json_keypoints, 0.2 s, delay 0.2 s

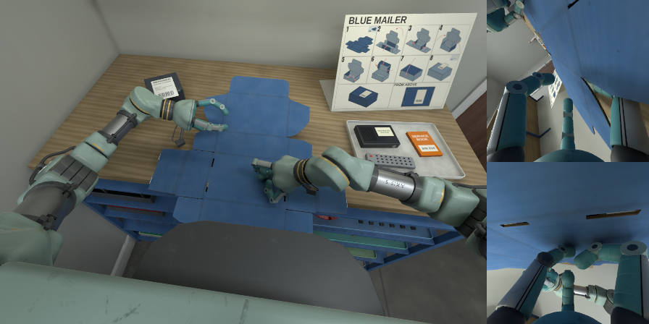R 434 0 876, 29 61 -74, -78 60 19, 13, tips 0 6 143, 17 9 108, -17 10 108. L 588 141 923, 15 -93 -34, 4 35 -93, 49, tips 0 33 147, 28 -16 147, -28 -16 147. Base. Head 7 55. Camera 97 10 1430, 57 7 -82, 13 -99 0
{"right": {"points": [398.9, -73.1, 964.5, 446.5, -10.1, 872.7, 420.7, 9.9, 879.1], "thumb": [0.0, 5.6, 142.8], "index": [16.7, 9.2, 108.1], "middle": [-16.6, 9.9, 108.0]}, "left": {"points": [571.0, 252.3, 964.3, 589.7, 153.3, 890.6, 587.3, 128.8, 955.4], "thumb": [0.0, 33.4, 147.0], "index": [28.0, -16.1, 146.7], "middle": [-28.0, -15.9, 146.6]}, "base": [0.0, 0.0, 0.000], "head": [0.128, 0.959]}

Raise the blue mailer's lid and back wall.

{"right": {"points": [397.6, -72.0, 958.5, 445.9, -11.0, 865.3, 417.4, 11.2, 872.3], "thumb": [0.0, -10.9, 151.8], "index": [16.8, 9.2, 108.0], "middle": [-16.7, 10.0, 107.9]}, "left": {"points": [539.6, 237.9, 982.1, 572.2, 133.0, 923.6, 533.1, 113.9, 973.6], "thumb": [0.0, 28.1, 145.0], "index": [27.8, -16.2, 146.1], "middle": [-27.7, -16.3, 146.2]}, "base": [-0.1, 0.0, 0.000], "head": [0.130, 0.958]}
